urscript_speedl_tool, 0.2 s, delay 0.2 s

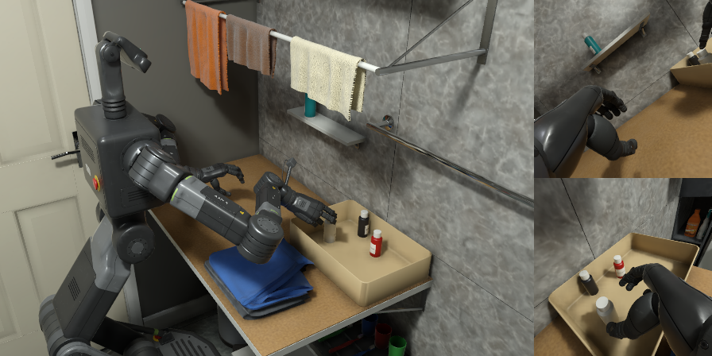R 170 877 1416, 44 72 54, 77 0 -64, 66, tips 15 6 124, 24 87 126, 6 87 125, -10 40 66, -21 39 60. L -124 880 1615, 62 74 25, -69 67 -27, 50, tips 15 -14 124, 21 -79 125, 4 -80 125, -13 -80 122, -27 -82 109. Base. Camera 1806, 0 46 89, 100 1 0

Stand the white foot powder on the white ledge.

speedl(in_tool([-0.014, 0.007, 0.085, 0.00, 0.00, 0.00]), a=5) # right
rq_move(81) # right
set_thumb([0.000, 0.000, 0.000]) # right
set_index([0.000, 0.000, 0.000]) # right
set_middle([0.000, 0.000, 0.000]) # right
set_ring([0.000, 0.000, 0.000]) # right
set_little([0.000, 0.000, 0.000]) # right
speedl(in_tool([0.000, 0.000, 0.000, 0.00, 0.00, 0.00]), a=5) # left
rq_move(121) # left
set_thumb([0.000, 0.000, 0.000]) # left
set_index([0.000, 0.000, 0.000]) # left
set_middle([0.000, 0.000, 0.000]) # left
set_ring([0.000, 0.000, 0.000]) # left
set_little([0.000, 0.000, 0.000]) # left
set_base([0.000, 0.000, 0.00])
